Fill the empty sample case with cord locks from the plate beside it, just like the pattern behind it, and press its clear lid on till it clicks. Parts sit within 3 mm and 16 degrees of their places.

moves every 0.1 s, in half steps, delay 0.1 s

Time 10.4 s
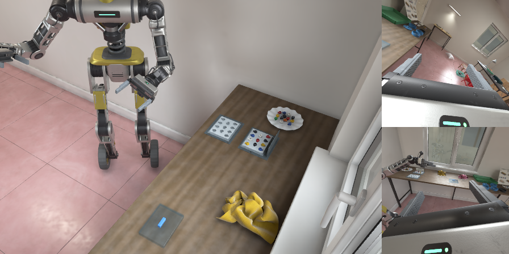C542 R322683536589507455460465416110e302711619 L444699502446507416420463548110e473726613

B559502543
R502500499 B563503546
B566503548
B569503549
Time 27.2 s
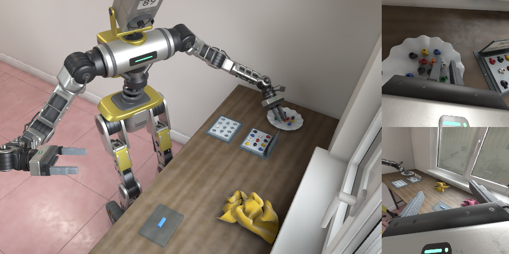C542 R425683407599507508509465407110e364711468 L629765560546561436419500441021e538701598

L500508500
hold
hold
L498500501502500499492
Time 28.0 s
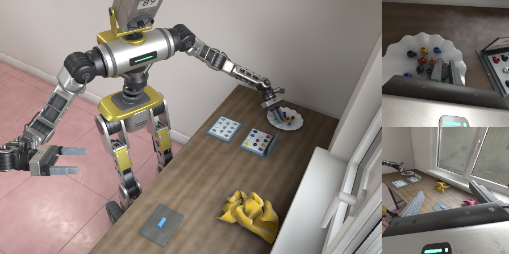C542 R425683408599507508509465407110e364711468 L629767559546562436419500441016e539702596

hold
hold
L500486500
L500470500
L500448500
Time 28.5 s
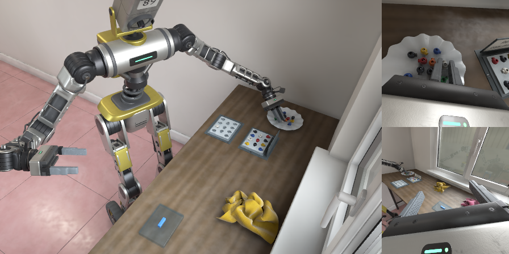C542 R425683408599507508509465407110e364711468 L629765559547562437419500441016e538702597

L500436500
L500444500
L502462499
L502482499
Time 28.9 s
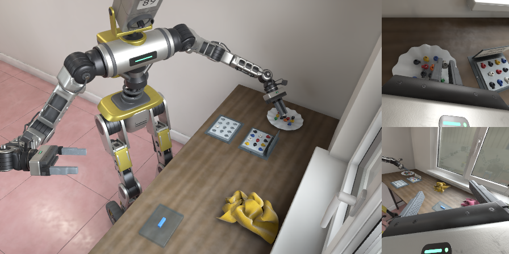C542 R425683408599507508509465407110e364711468 L629754560546562437419500441016e537695605

hold
hold
hold
L487494494499496498500
L472486487497490499500
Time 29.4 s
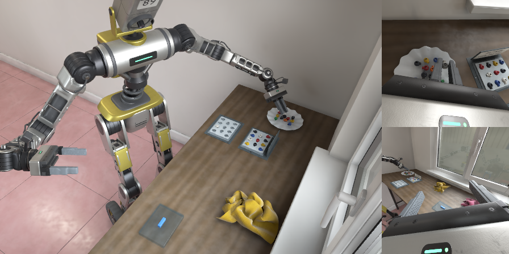C542 R425683408599507508509465407110e364711468 L629752559547561437419500441016e537694606

L452486476492482495500
L439490468488476489500
L440494470486472485500
L446494471485474484500
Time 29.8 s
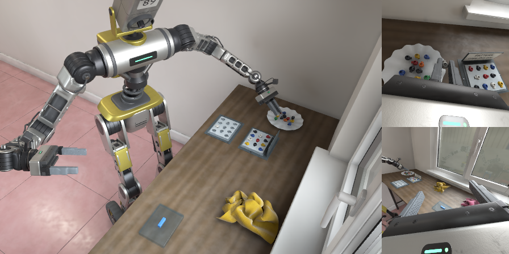C542 R425683408599507508509465407110e364711468 L618750554559555441429501429016e528691615

L448494471484476482500e515448519
L448496474485472484500e518468505
L448498481487468484500e497504499
L447500489492466484500
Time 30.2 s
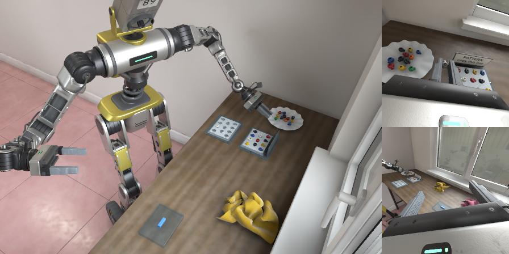C542 R425683408599507508509465407110e364711468 L606749548576540450445500416016e528682619

L449500490494466487500
L447498491496464491500
L447498496497464495500
L450500499500464500500
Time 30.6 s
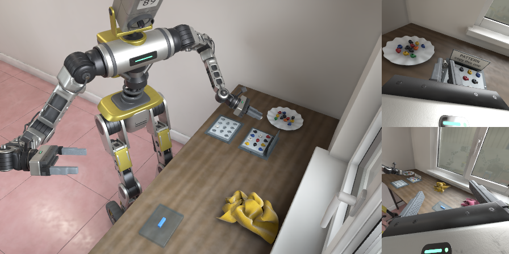C542 R425683408599507508509465407110e364711468 L594749546590532471469500405016e521691618

L452500503502464503500
L454500506502464506500
L454502510499464510500
L455502512499464513500
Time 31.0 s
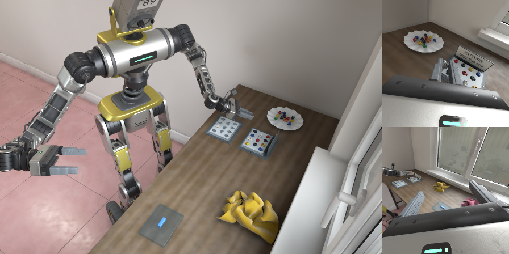C542 R425683408599507508509465407110e364711468 L583749547594535496496500400016e512702613

L458502513500464514500
L461502513500466514500
L462504515497466514500
L462506515495466515500
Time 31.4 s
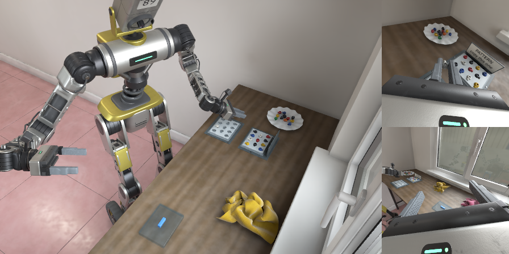C542 R425683408599507508509465407110e364711468 L574749549587545520523500403016e503711606

L462510515494466516500
L462514515494466513500
L462520515494466513500
L464524514493466512500
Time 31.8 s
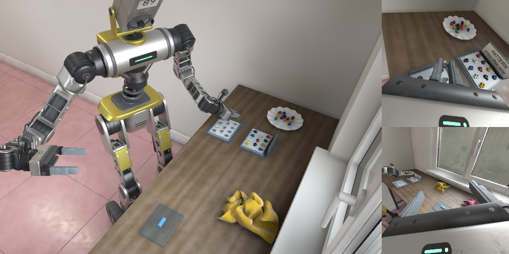C542 R425683408599507508509465407110e364711468 L566752553574555539547500412016e497717598

L470530512494466509500
L475534509496468505500
L482530505498476504500
L489522505499486503500
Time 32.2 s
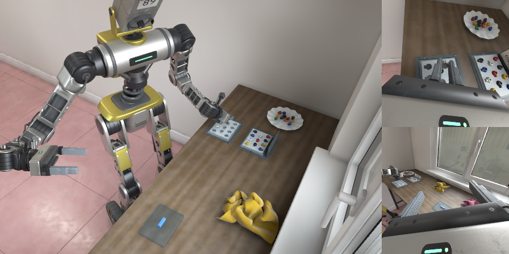C542 R425683408599507508509465407110e364711468 L559759555559561553567500426016e491722589

L495514503500492500500
L497508502
hold
hold
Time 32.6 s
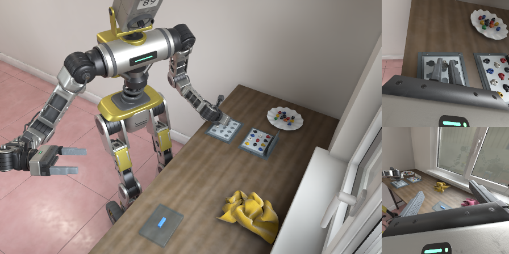C542 R425683408599507508509465407110e364711468 L558761555556561556571500429016e490723586

L502512499
L502522499
L501524497
L499520498
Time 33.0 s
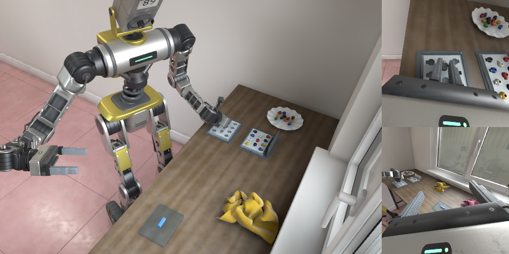C542 R425683408599507508509465407110e364711468 L558764555556561556571500429016e490723586

L500514500
L500506500498500501510
L500502500498500501505
L500500500
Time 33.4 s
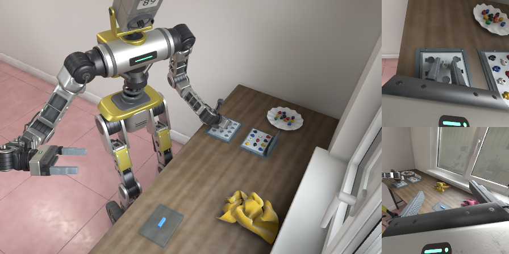C542 R425683408599507508509465407110e364711468 L558767555556562555571500429024e490723586

hold
hold
hold
hold
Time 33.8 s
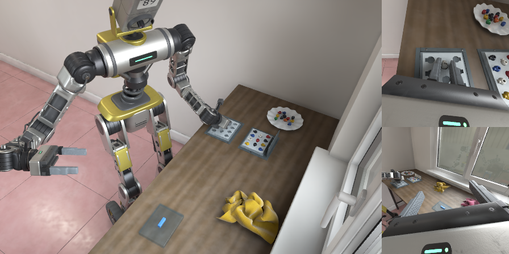C542 R425683408599507508509465407110e364711468 L558767555556562555571500429021e490723586

hold
hold
hold
hold
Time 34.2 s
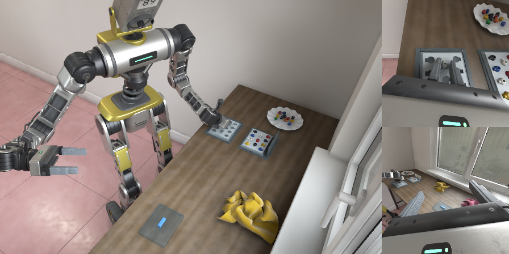C542 R425683408599507508509465407110e364711468 L558767555556562555571500429021e490723586

hold
L500484500
L506468501500502500500
L538466507498506501500
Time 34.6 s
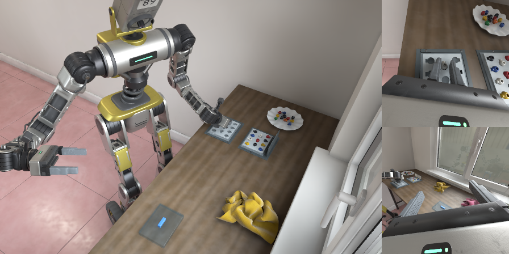C542 R425683408599507508509465407110e364711468 L558764555556562555570500429021e490723586

L571472511498510504500
L594482513498514504500
L605492516498516504500
L606498517496516505500
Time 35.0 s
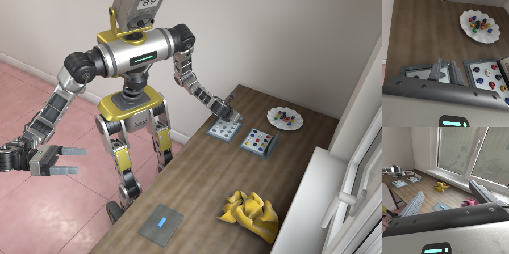C542 R425683408599507508509465407110e364711468 L574759558559564549564500423021e498722589

L608500516496516505500
L608500516496518505500
L605500516496518505500
L605500516496518505500
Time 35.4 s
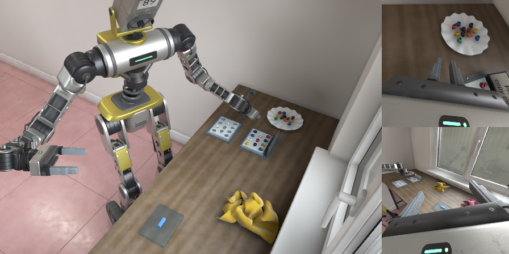C542 R425683408599507508509465407110e364711468 L598759562562568540554500416021e513719591

L605500516496518505500
L605500516496516505500
L605502516498516504500
L598504515498514504500
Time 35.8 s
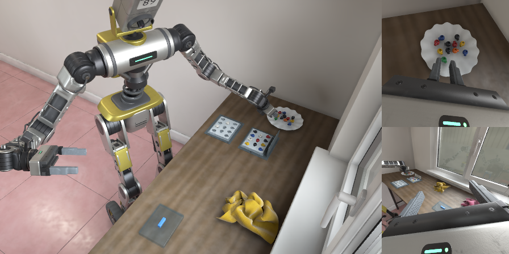C542 R425683408599507508509465407110e364711468 L622759565564571531543500410021e527713591

L585506514498512504500e552480474
L563508509499508503500
L537510505501506502500
L518506503500504500500
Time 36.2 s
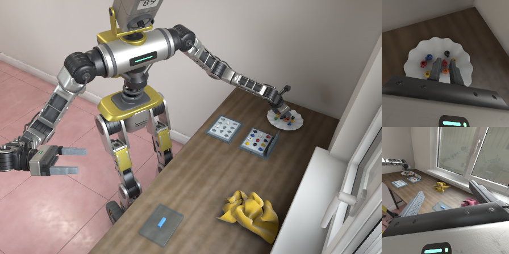C542 R425683408599507508509465407110e364711468 L638761568564573525536500407021e539708586

L506504501
hold
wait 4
L499502498
hold
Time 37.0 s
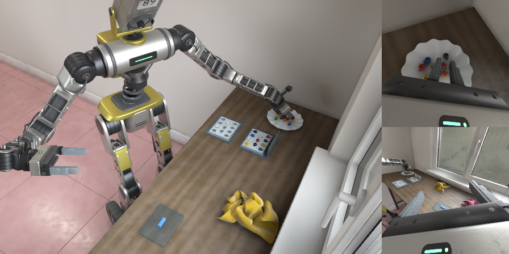C542 R425683408599507508509465407110e364711468 L640761568564573524535500406021e540708585

hold
hold
L513502506500496500500
L528504510500490500500
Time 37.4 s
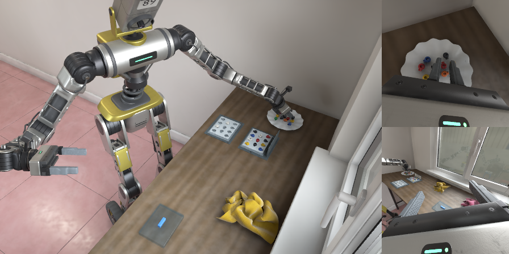C542 R425683408599507508509465407110e364711468 L640762568564573524536500407021e540708585

L539512513500484500500
L537520514500482500500
L522524508500488500500
L507522503
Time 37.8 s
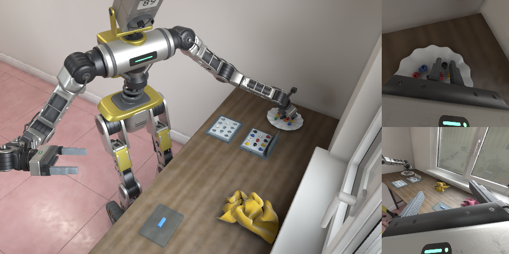C542 R425683408599507508509465407110e364711468 L648765571561573532546500411021e547706575

L500514500
L500506500
hold
hold
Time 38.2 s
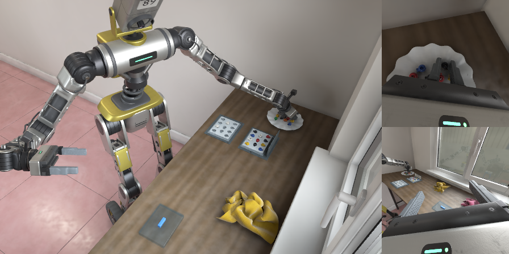C542 R425683408599507508509465407110e364711468 L648768571561573532547500412021e548705572

L500500500500500500492
hold
hold
hold
hold
L500500500500500500494
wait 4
L500482500
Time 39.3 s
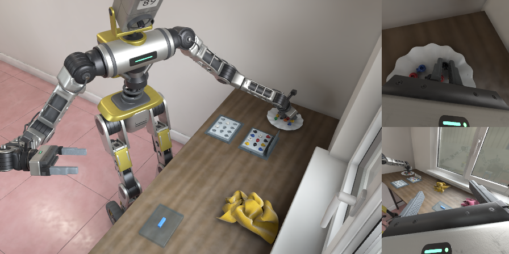C542 R425683408599507508509465407110e364711468 L648768571561573532547500412016e548705572

L496464498
L476446492500498500500
L450440485
L422456479500496500500e450524551
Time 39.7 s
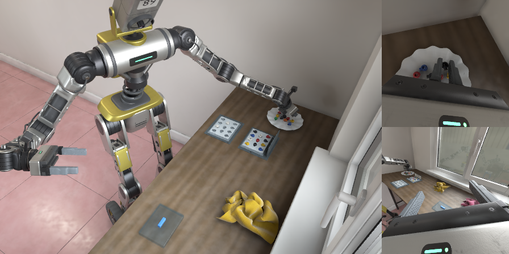C542 R425683408599507508509465407110e364711468 L646761570561573532547500412016e546706577

L403478472e441530538
L397494469500494500500
L396498467500494500500
L394500468501494502500
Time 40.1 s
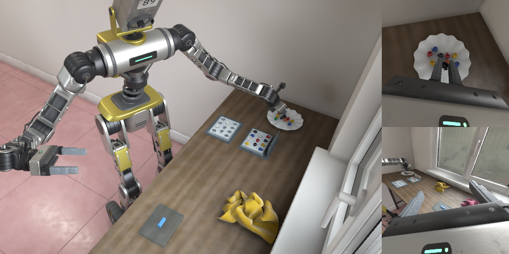C542 R425683408599507508509465407110e364711468 L626754565560573534549500413016e534711587

L394500468501494502500
L396502467500494500500
L396504467500494500500e443526501
L394502468e443524496
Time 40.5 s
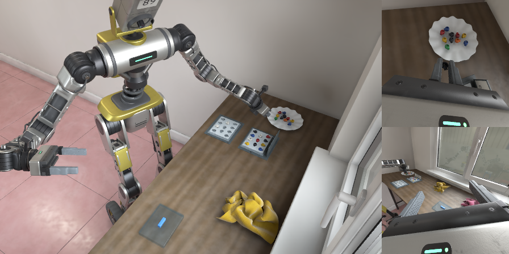C542 R425683408599507508509465407110e364711468 L603754557558573536553500415016e522716591

L394502468500496500500
L396502467500494500500
L396504467500494500500
L396506467500496500500
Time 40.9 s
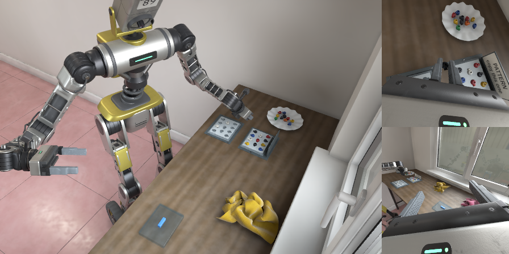C542 R425683408599507508509465407110e364711468 L580754550557573538555500417016e510720590

L398512468501496502500
L408520471501496502500e445514481
L420526475500496500500e429512474
L444526484e439508480
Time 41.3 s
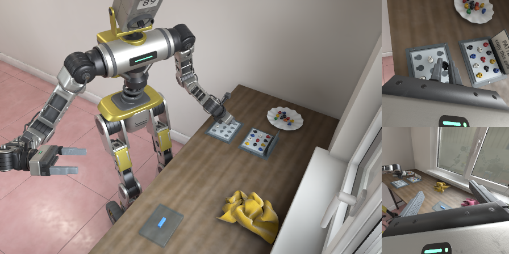C542 R425683408599507508509465407110e364711468 L559756543556573540558500419016e499723587

L469524489
L488518496
L497508499
hold
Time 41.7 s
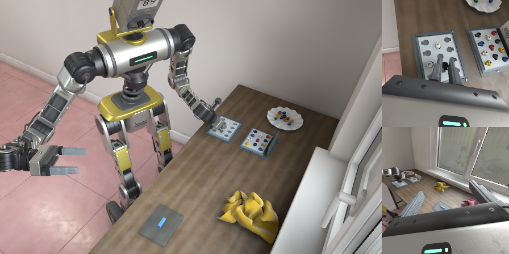C542 R425683408599507508509465407110e364711468 L550761541556573540559500419016e490724584

L500500500
L500500500
hold
L500502500
L499512498500498500500
L497522499
L497524499500498500500
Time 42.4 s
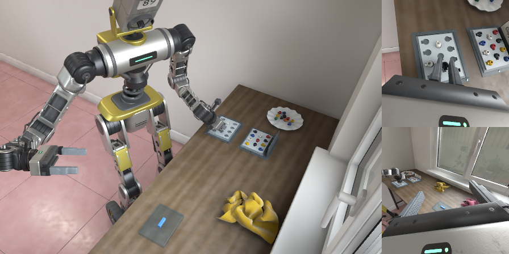C542 R425683408599507508509465407110e364711468 L550763541555573541559500419016e490724584

L497522499
L501512497
L502504499498500501510
L500502500498500501505
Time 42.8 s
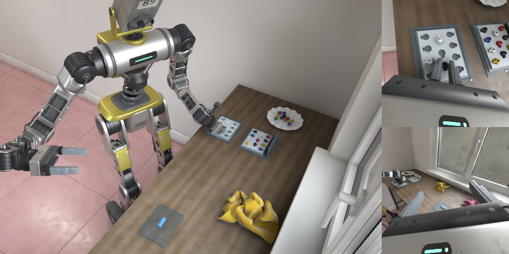C542 R425683408599507508509465407110e364711468 L550767540555573541560500420016e490724583

hold
hold
hold
hold
L500484500
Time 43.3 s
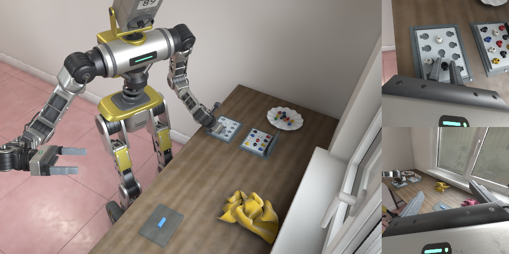C542 R425683408599507508509465407110e364711468 L550767540555573541560500420021e490724583

L505470504502502499500
L531466515502508499500
L559470529502514499500
L580480539502520499500
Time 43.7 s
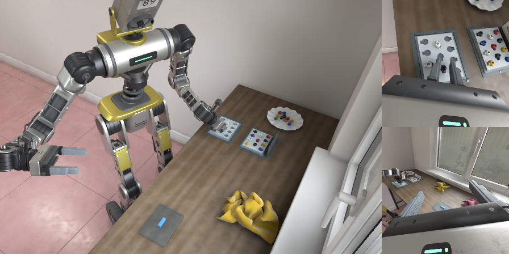C542 R424683407599507508509465407110e364711468 L552762542556572540558500418021e492724585

L590492544501524497500
L594498546501524497500
L591498546501524497500
L591498546501526497500
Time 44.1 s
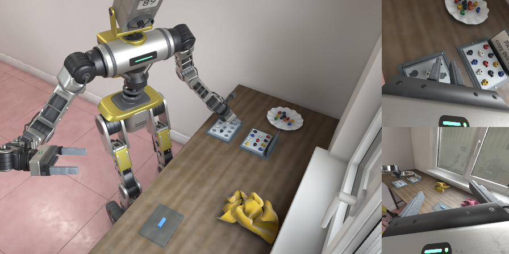C542 R425683408599507508509465407110e364711468 L571760551563571531544500410021e502718597

L591500546501526497500
L593500545501526497500e539454542
L591500546502526496500e537454536
L591500546502526496500e539452532
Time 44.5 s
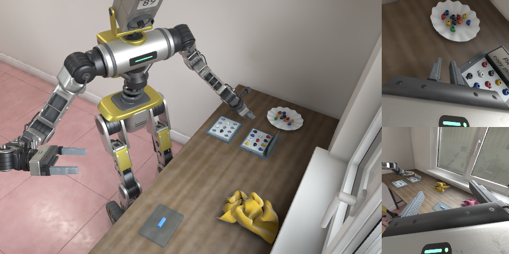C542 R425683408599507508509465407110e364711468 L592759561569570518525500403021e511708608

L591500546500526496500
L590500544500524496500
L588502544501522497500
L583502540499520498500
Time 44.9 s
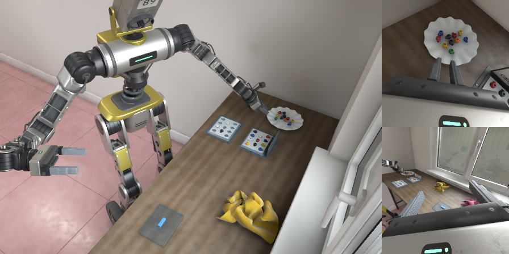C542 R425683408599507508509465407110e364711468 L612760571573568505506500400021e521697614

L574504533499518498500
L554506525501512497500
L533506514
L516504506500502500500
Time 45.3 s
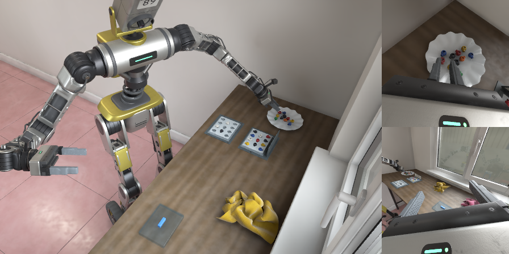C542 R425683408599507508509465407110e364711468 L628761579574567495494500400021e532689613

L507502503
hold
hold
hold
L513504499
